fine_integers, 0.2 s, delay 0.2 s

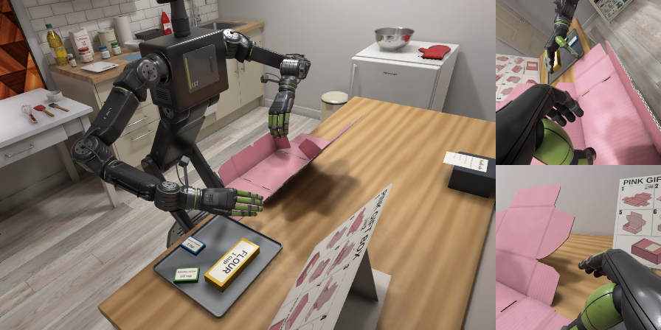R 509 -281 901, 14 75 -65, 92 15 37, 96, tips 15 -12 123, 21 104 125, 4 106 126, -13 107 122, -28 104 102. L 428 30 968, 15 -5 -99, -13 99 -7, 47, tips 15 -16 125, 21 -78 125, 4 -78 125, -13 -78 121, -27 -80 109. Base. Camera 1023 -828 1519, -56 62 -55, 78 63 -7
50865,-28095,90133,-15031,-20854,-10676,9600,1529,-1213,12302,2087,10427,12471,390,10604,12554,-1279,10697,12154,-2789,10398,10244,42764,2987,96829,-2085,29823,-867,4679,1516,-1591,12451,2117,-7752,12530,378,-7788,12526,-1290,-7804,12132,-2744,-8018,10898,0,0,0

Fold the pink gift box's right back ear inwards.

58755,-26876,88834,-16704,-17267,-12090,9600,1575,-1216,12311,2135,10523,12473,369,10547,12600,-1275,10713,12150,-2788,10362,10286,44715,-273,89037,-923,29308,-179,4675,1469,-1539,12390,2122,-7816,12556,345,-7734,12519,-1294,-7809,12130,-2745,-8061,10962,4,-15,-3
